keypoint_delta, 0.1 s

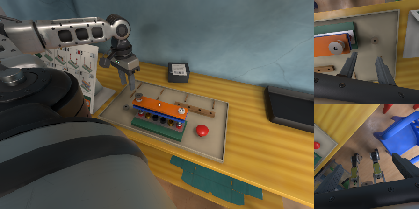R 337 177 58, 0 100 0, 60 0 -80, 110. L -116 346 467, 0 100 0, -74 0 67, 42. Base. Head 53 45. Camera 509, 0 70 71, 100 0 0

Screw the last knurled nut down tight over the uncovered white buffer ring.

R500500500 L478544508498500501500501503 B500500500
